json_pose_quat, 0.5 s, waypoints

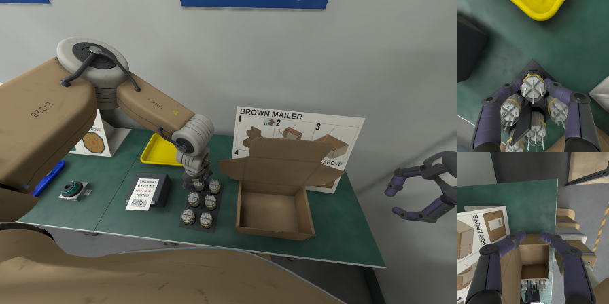R 293 -332 247, 0 0 -100, -100 0 0, 24, tips 0 -21 146, 0 20 147. L 331 186 45, 12 15 -98, 73 -68 -1, 31, tips 0 25 145, 0 -23 146. Base. Head 12 52. Camera 93 14 589, 60 13 -79, 21 -98 0
{"right": {"position": [0.293, -0.332, 0.247], "rotation": [0.002, -0.706, 0.709, 0.000], "gripper": 0.024, "thumb": [0.000, -0.021, 0.146], "index": [0.000, 0.020, 0.147]}, "left": {"position": [0.331, 0.186, 0.045], "rotation": [0.045, -0.914, -0.395, -0.085], "gripper": 0.031, "thumb": [0.000, 0.025, 0.145], "index": [0.000, -0.023, 0.146]}, "base": [0.000, 0.000, 0.000], "head": [0.209, 0.908]}

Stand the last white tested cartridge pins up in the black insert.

{"right": {"rotation": [0.002, -0.706, 0.709, -0.001], "gripper": 0.025}, "left": {"position": [0.331, 0.186, 0.047], "rotation": [0.044, -0.914, -0.395, -0.086], "gripper": 0.046, "thumb": [0.000, 0.033, 0.146], "index": [0.000, -0.031, 0.146]}, "head": [0.208, 0.906]}
